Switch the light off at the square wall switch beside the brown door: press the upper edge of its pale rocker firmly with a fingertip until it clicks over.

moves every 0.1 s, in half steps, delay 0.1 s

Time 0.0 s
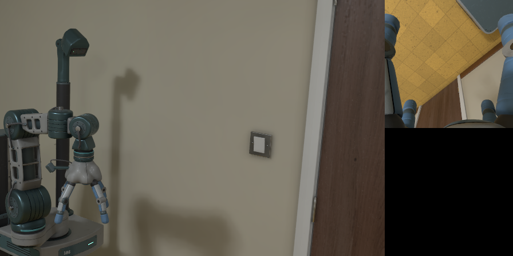C511 R424639639500600500559500580160t500407658i593500658m500593658r407500658e367583679

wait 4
Rt500501500
Rt500519507i491500504m500491504r509500504
Rt500554511i473500509m500473509r527500509
Rt500586503i448500511m500448511r552500511
Rt500603477i447500508m500447508r553500508
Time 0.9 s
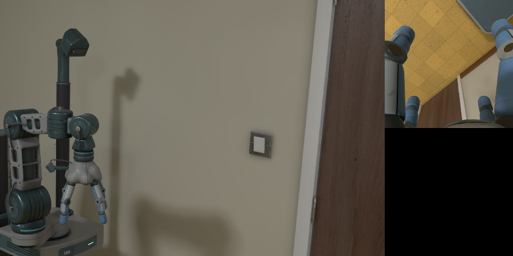C511 R424639639500600500559500580097t500455669i571500666m500571666r429500666e367583679

Rt500576471i454500502m500454502r546500502
Rt500541477
Rt500507495i491500499m500491499r509500499
Rt500499500i496500497m500491497r504500497
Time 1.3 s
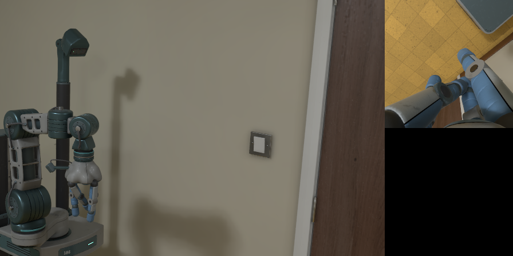C511 R424639639500600500559500580000t500523647i529500668m500536669r471500668e367583679

Rt500494504i493500489m500487487r507500489
Rt500485508i492500470m500484470r508500470
Rt500481509i492500460m500490459r508500460
Rt500482508i499500466m500490465r501500466
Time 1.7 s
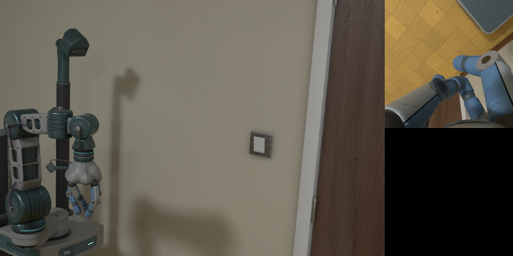C511 R424639639500600500559500580000t500512652i518500645m500528651r482500645e367583679

Ri503500480m500495478r497500480
Rt500494502i502500492m500501490r498500492
Ri502500497m500502496r498500497
R503500501m500500496
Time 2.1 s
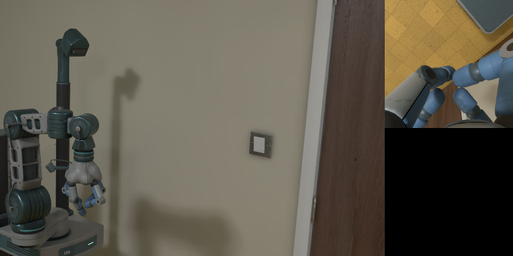C511 R424639639500600500559500580002t500500657i520500626m500522627r480500626e367583679

R519496507499496496500
R538492514496494491500m500499499
R557486522496490486500t500501500
R575482530496488483500
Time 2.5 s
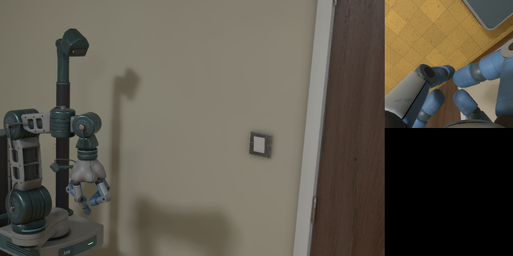C511 R430638641504600499557499582003t500499658i521500625m500521625r479500625e368583678

R584478538497486481500
R589478545499484477500
R592476550501484476500
R592474550501486476500
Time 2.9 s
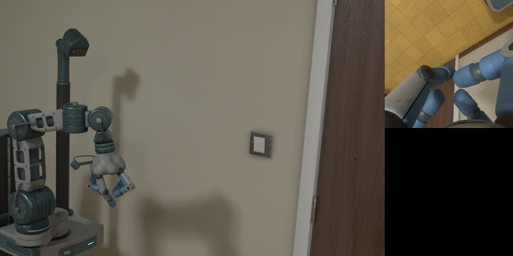C511 R450632650520598498546492588002t500500658i521500625m500521625r479500625e373582675

R592474550503486475500
R592472550505486475500
R590470551507486474500
R590470551508486476500
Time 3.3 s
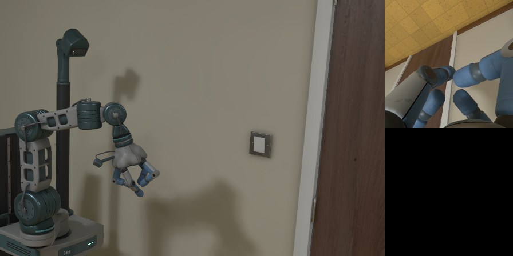C511 R470627661537593503535483592001t500500658i521500625m500521625r479500625e380582673

R590470551508486476500
R591470548510486475500
R591470548511488476500
R591468548512488475500
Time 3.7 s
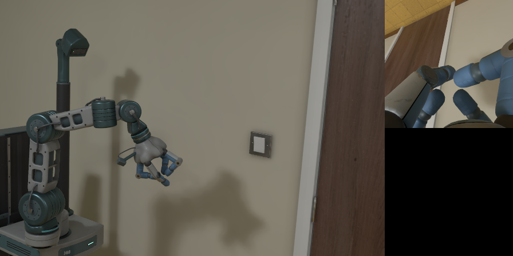C511 R487621670549586512524473593001t500500658i521500625m500521625r479500625e388582672

R591468548512488475500
R588468550514488477500
R588468550514488477500
R589468552514488477500
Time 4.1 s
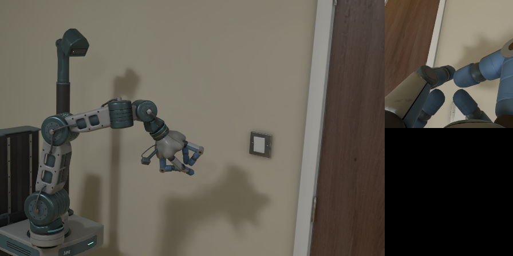C511 R506614681561576524510462592001t500500658i521500625m500521625r479500625e400583671

R589468552515488476500
R587468553515488476500
R587468553515488476500e564520496
R587466553515488476500e567524497
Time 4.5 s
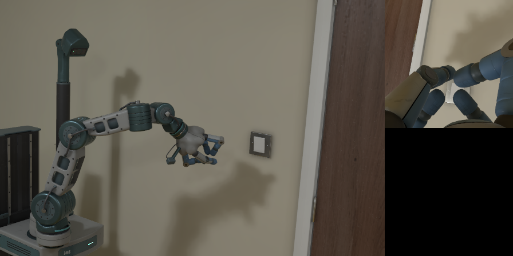C511 R525607693569562537496453588001t500500658i521500625m500521625r479500625e414586670

R587466553517490475500
R587466553517492475500
R588468555517492475500
R586468551517492475500
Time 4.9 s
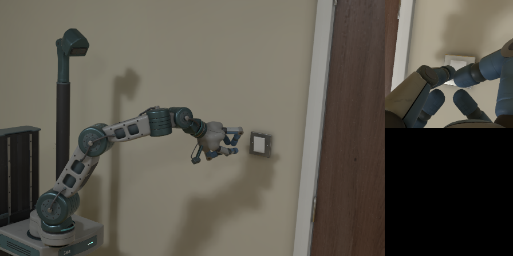C511 R543600705575545549480445581001t500500658i521500625m500521625r479500625e429591671

R577474545516492477500
R563478538513494480500
R545482528511496483500
R529486519508498487500
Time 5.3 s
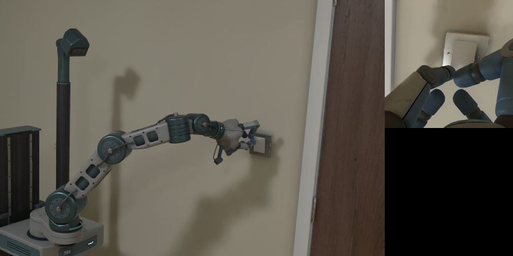C511 R558594714577529557468441574001t500500658i521500625m500521625r479500625e443596673

R515494509
hold
hold
hold
hold
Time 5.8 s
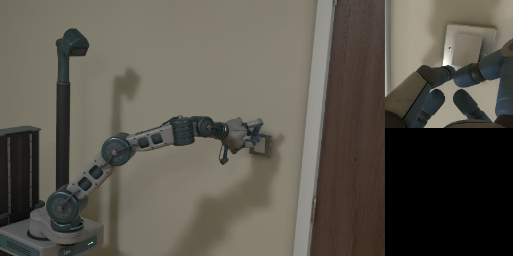C511 R561593716578524558465440572001t500500658i521500625m500521625r479500625e446598674

hold
R499502506
R497506509
R497506509
R497504509
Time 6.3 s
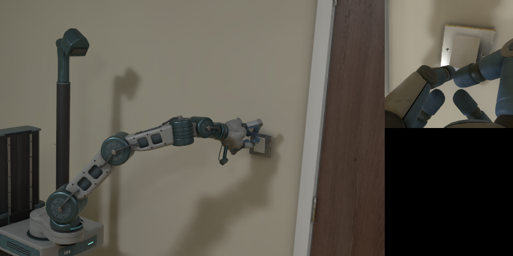C511 R561594718578524558465441572001t500500658i521500625m500521625r479500625e445598675

R498504508
R498504511
R499504510
R499504510
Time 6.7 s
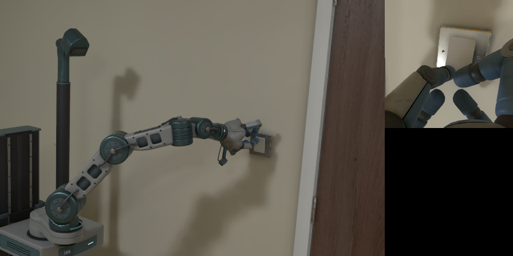C511 R561594720578524558465440572001t500500658i521500625m500521625r479500625e444597675

R500504512
R502504511
R504502509
R504502509
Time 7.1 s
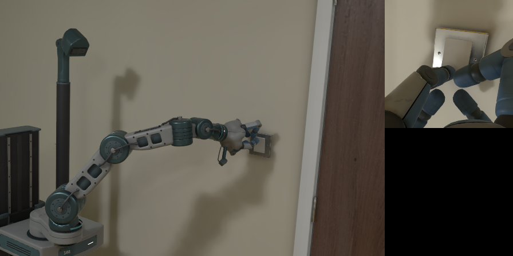C511 R561595722578524558465441572001t500500658i521500625m500521625r479500625e444597677

R507500510
R507500510
R507500507
R504500507
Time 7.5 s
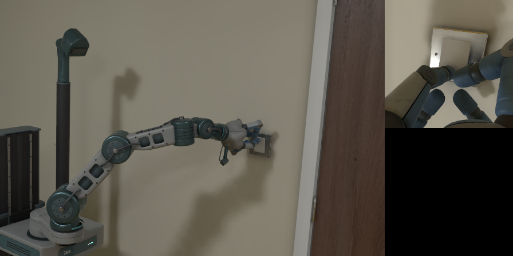C511 R562596724578524558465441572001t500500658i521500625m500521625r479500625e445597678

R505500508
R507500510
R508500512
R509500513t500499500
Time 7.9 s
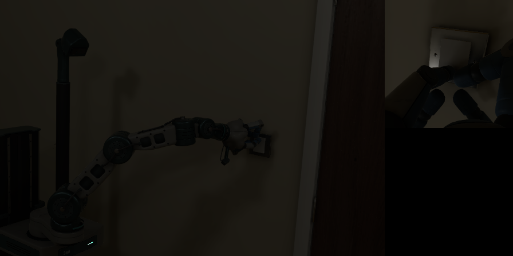C511 R563596725578524557465441572001t500501657i521500625m500521625r479500625e447598679

R507498515
R509500518t500498501
R501502502500500500500
R499502506500498500500
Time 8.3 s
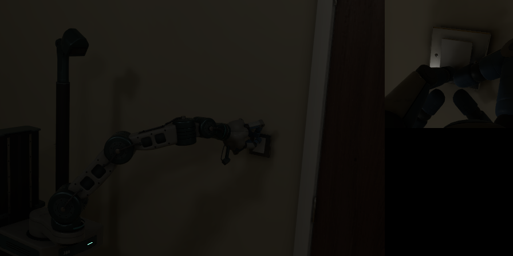C511 R564595725578524557466441573001t500501656i521500625m500521625r479500625e447598679

Rt500498502
R502500506
hold
Rt500498501
hold
R496500498
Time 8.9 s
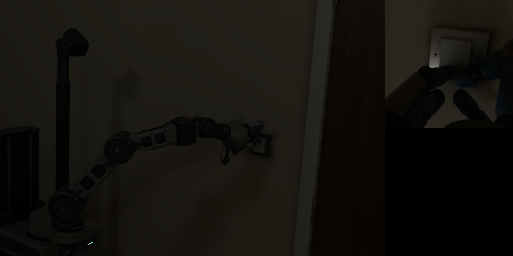C511 R563595725578525558465441573002t500500658i521500625m500521625r479500625e447598679

R487500487
R473500463t500499500
R457500442t500501499
R449500428
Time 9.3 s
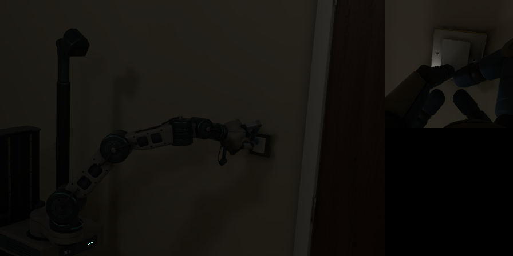C511 R560595721578524558465441572003t500499659i521500625m500521625r479500625e444597677

R448500427
R454500432
R462500446
R474500464
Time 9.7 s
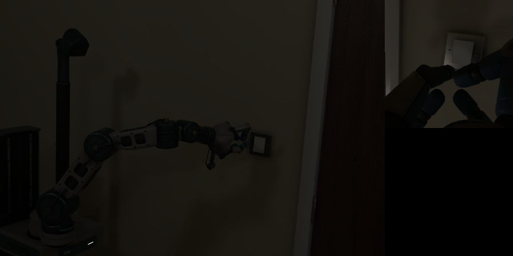C511 R549596706578524557465441572002t500500658i521500625m500521625r479500625e433594669

R483500478
R491502487
hold
R499500498
